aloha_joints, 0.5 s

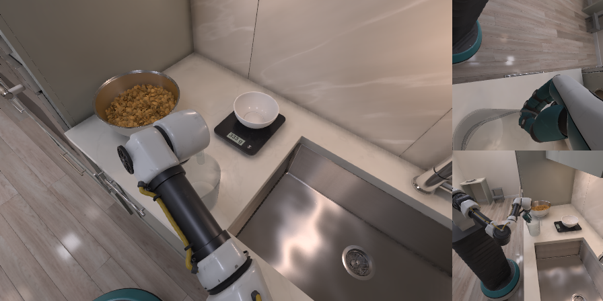R joints 1 65 124 80 -82 -61, 383 -361 1033, 24 -28 -93, 7 96 -27, 0, tips 15 43 123, 19 55 125, 5 53 124, -12 50 122, -28 53 109. Torso joints 441. Camera 91 -436 1550, 58 -10 -81, -12 -99 4
[0.014, 1.138, 2.162, 1.389, -1.424, -1.056, 0.00, 0.015, 0.043, 0.123, 0.019, 0.055, 0.125, 0.005, 0.053, 0.124, -0.012, 0.050, 0.122, -0.028, 0.053, 0.109, 0.441]

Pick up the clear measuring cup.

[0.033, 1.131, 2.167, 1.381, -1.443, -1.031, 0.00, 0.020, 0.075, 0.104, 0.020, 0.034, 0.115, 0.005, 0.042, 0.119, -0.012, 0.050, 0.122, -0.027, 0.052, 0.109, 0.441]
